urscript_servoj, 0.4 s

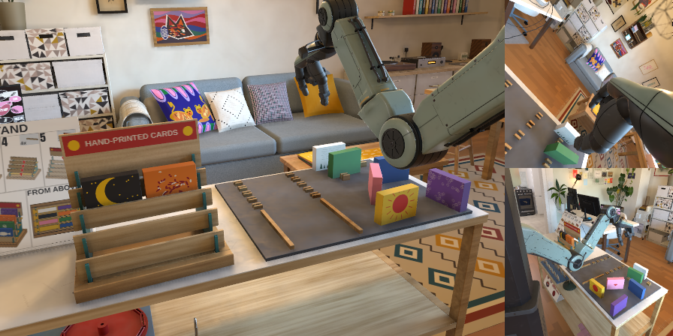R joints 62 41 97 -11 -92 -12, 374 -643 269, -18 -25 -95, 49 -86 13, 47, tips 19 11 149, 19 102 150, 7 52 89, -13 49 79. Torso joints 593. Base. Camera 463 467 469, 8 -93 -35, -100 -7 -4
servoj([1.0869, 0.7191, 1.6950, -0.1952, -1.6081, -0.2069])
rq_move(150)
set_thumb([0.019, 0.011, 0.149])
set_index([0.019, 0.102, 0.150])
set_middle([0.007, 0.052, 0.089])
set_ring([-0.013, 0.049, 0.079])
set_torso([0.593])
set_base([0.000, 0.000, 0.0000])

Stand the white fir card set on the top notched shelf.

servoj([1.2617, 0.6700, 1.6347, 0.2553, -1.4308, -0.6527])
rq_move(96)
set_thumb([0.019, -0.007, 0.149])
set_index([0.019, 0.120, 0.150])
set_middle([0.008, 0.052, 0.089])
set_base([0.000, 0.000, -0.0007])
